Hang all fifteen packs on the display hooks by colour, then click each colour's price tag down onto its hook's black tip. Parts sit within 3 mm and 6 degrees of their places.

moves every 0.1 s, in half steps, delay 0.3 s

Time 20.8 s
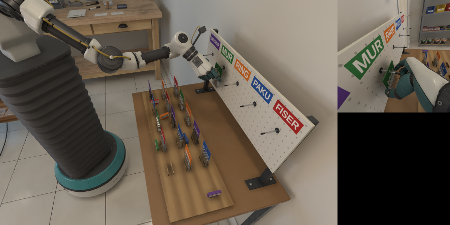C545 R555621429569570518524501403039t515511624i515584625m506545562r490543556l478542551e439594419

R496496500
hold
hold
hold
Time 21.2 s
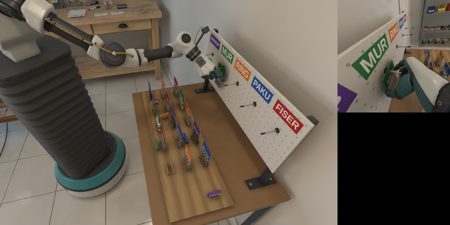C545 R558622430569570518524501403039t515511624i515584625m506545562r490543556l478542551e441592424

hold
hold
R494494498
hold
hold
R496494498
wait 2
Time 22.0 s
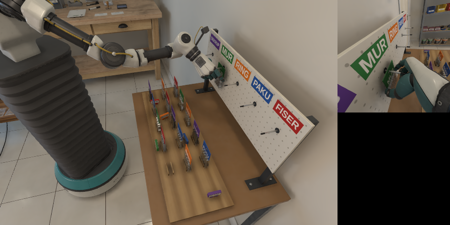C545 R558622429569570518524501403039t515511624i515584625m506545562r490543556l478542551e441593423

R496496500t501511499i500488499
Rt500499500i500499500
Rt500498500i500502500
R496496500t500496500i501504500
Rt500490500i500511500m500499503r500499502l500499501
R494496500t500486500i500513500m500499507r500497503l501497503
R486494498t500490500i500509500m500498507r500498506l500499504
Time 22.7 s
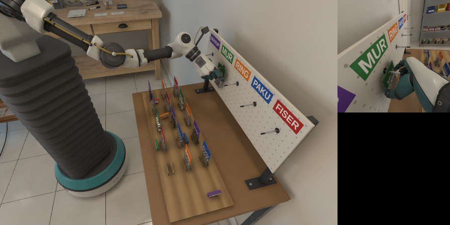C545 R558622429569570518524501403042t515508624i515585625m506545562r490543556l478542551e441593423

R472494493t500496500m500499507r500499504l501498504
R448494486m500500505r500500503l501499506
R427496481m500501504r500500502
R405496479r500500502
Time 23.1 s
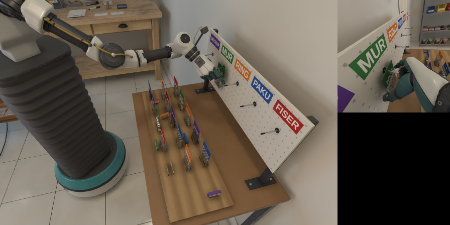C545 R557622429569570518524501403060t515495625i515598625m506543569r490540560l478540554e440593422

R390500484r500500502
R382508500m500500501r500500502
R383516516r500500502
R387524530r500500502
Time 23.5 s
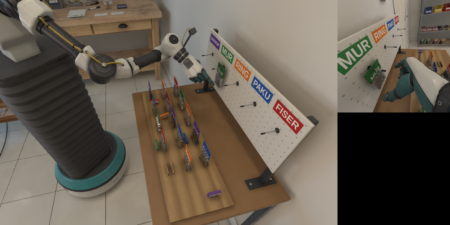C545 R542621425569570517524501403060t515496625i515598625m506544574r490540563l479539559e434597404

R391528538500500502500
R395530540
R395528540498500502500
R390530542
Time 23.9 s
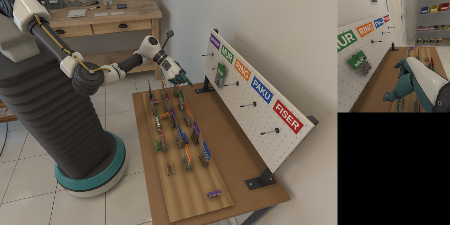C545 R519625429569570518524501403060t515496625i515598625m506543574r490540566l479539559e426596387

R392528542
R392528542
R394528542
R401528541
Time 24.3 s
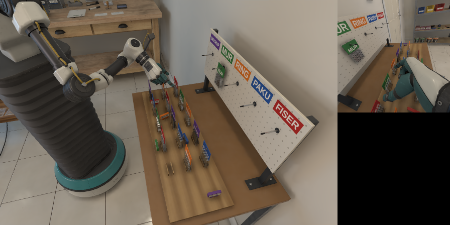C545 R497631436569571517524500403060t515496625i515598625m506543574r490540566l479539559e412608390

R407526537
R421520531
R435516526
R455512518
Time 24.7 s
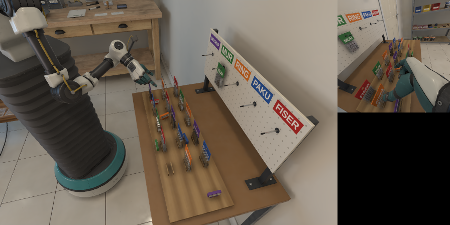C545 R477637444569571517524500403060t515496625i515598625m506543574r490540566l479539559e391621401

R470508513
R482504509
R488502506
R494500504
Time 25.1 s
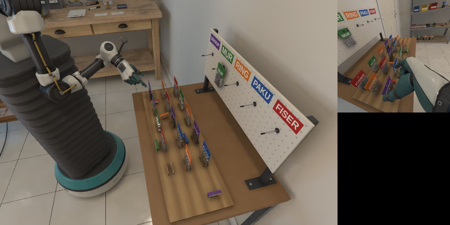C545 R465641448569571517524500403060t515496625i515598625m506543574r490540566l479539559e374625409

hold
hold
hold
hold
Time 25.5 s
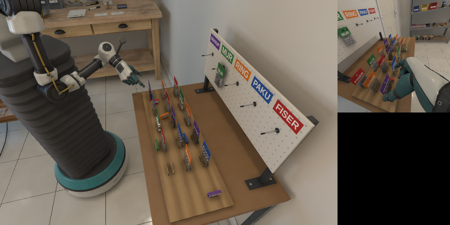C545 R463641449569571517524500403060t515496625i515598625m506543574r490540566l479539559e371625410

R502498504
R502500506
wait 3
R504506502
R510520504
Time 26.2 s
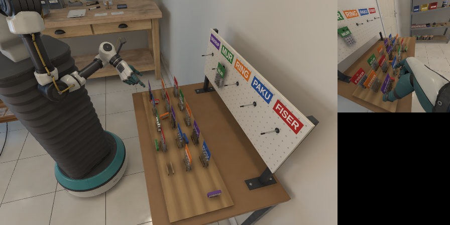C545 R463642450569571517524500403060t515496625i515598625m506543574r490540566l479539559e371625411

R520542507
R526560509
R526564509
R524558509
R518544507
